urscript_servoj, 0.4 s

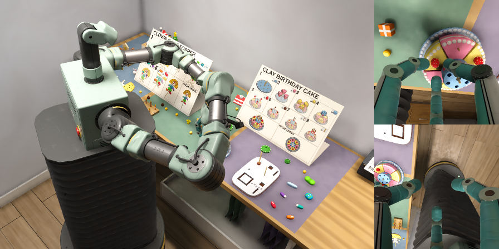R joints 131 68 -98 124 -110 133 8, 331 -330 1111, 0 0 -100, -100 -5 0, 53, tips 0 -35 147, 30 17 147, -30 18 146. L joints 85 6 -94 84 -122 95 24, 495 -65 855, 0 -10 -99, 90 -43 5, 26, tips 0 21 147, 18 -11 147, -18 -11 146. Torso joints 331. Base. Camera -171 -1081 2018, 34 64 -68, 90 -43 4
servoj([2.2780, 1.1788, -1.7042, 2.1699, -1.9113, 2.3260, 0.1364]) # right
rq_move(159) # right
set_thumb([0.000, -0.035, 0.147]) # right
set_index([0.030, 0.017, 0.147]) # right
set_middle([-0.030, 0.018, 0.146]) # right
servoj([1.4798, 0.1075, -1.6414, 1.4681, -2.1338, 1.6497, 0.4228]) # left
rq_move(209) # left
set_thumb([0.000, 0.021, 0.147]) # left
set_index([0.018, -0.011, 0.147]) # left
set_middle([-0.018, -0.011, 0.146]) # left
set_torso([0.331])
set_base([0.000, 0.000, 0.0000])

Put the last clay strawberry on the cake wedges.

rq_move(160) # right
servoj([1.5343, 0.1113, -1.6228, 1.4804, -2.0992, 1.6889, 0.4102]) # left
set_index([0.018, -0.010, 0.147]) # left
set_middle([-0.017, -0.011, 0.146]) # left
